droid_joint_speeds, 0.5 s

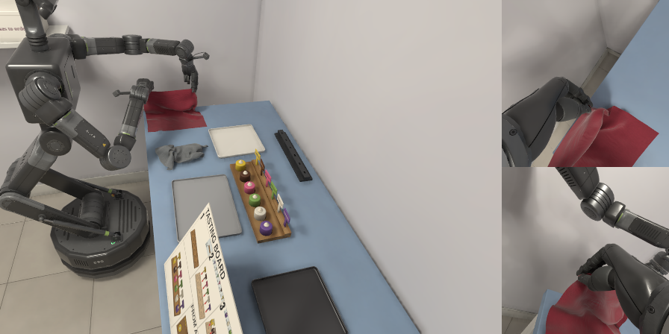R joints 39 15 -51 115 61 -52 -16, 350 147 955, 7 56 -83, 12 82 56, 0, tips 17 43 124, 24 49 125, 6 47 125, -10 43 56, -22 42 51. L joints 83 27 -73 69 64 -99 108, 596 184 941, -9 -40 -91, -34 -85 40, 0, tips 15 -48 124, 23 -54 125, 6 -49 125, -10 -43 56, -22 -42 51. Torso joints 288. Base. Camera 427 -1374 1770, 24 72 -66, 96 -26 7

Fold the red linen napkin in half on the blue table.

[0.10, 0.13, 0.22, 0.34, 0.08, -0.20, 0.28, 1.00, 0.000, 0.000, 0.000, 0.000, 0.000, 0.000, 0.000, 0.000, 0.000, 0.000, 0.000, 0.000, 0.000, 0.000, 0.000, 0.33, -0.31, -0.18, 0.06, -0.14, -0.25, -0.04, 1.00, 0.000, 0.000, 0.000, 0.001, -0.002, 0.002, 0.000, 0.000, 0.000, 0.000, 0.000, 0.000, 0.000, 0.000, 0.000, 0.000, 0.000, 0.000, 0.000]
